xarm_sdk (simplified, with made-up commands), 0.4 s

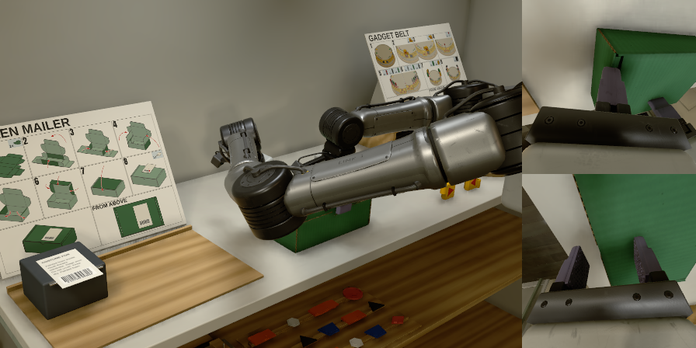R 503 91 91, 6 0 -100, 100 -1 6, 62. L 607 209 82, -1 -35 -94, -1 -94 35, 0. Base. Camera -373 1031 673, 71 -59 -38, -63 -77 2
right.set_servo_cartesian([502.9, 91.4, 91.2, 176.4, -0.1, 89.2])
right.set_gripper_position(562)
left.set_servo_cartesian([606.5, 208.7, 82.3, 159.4, 0.1, -0.7])
left.set_gripper_position(0)
base.move(0.0, 0.0, 0.0)

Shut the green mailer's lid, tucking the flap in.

right.set_servo_cartesian([501.2, 91.1, 80.6, 179.9, -0.1, 89.3])
right.set_gripper_position(589)
left.set_servo_cartesian([605.5, 208.3, 73.6, 159.9, 0.0, -0.4])
left.set_gripper_position(2)
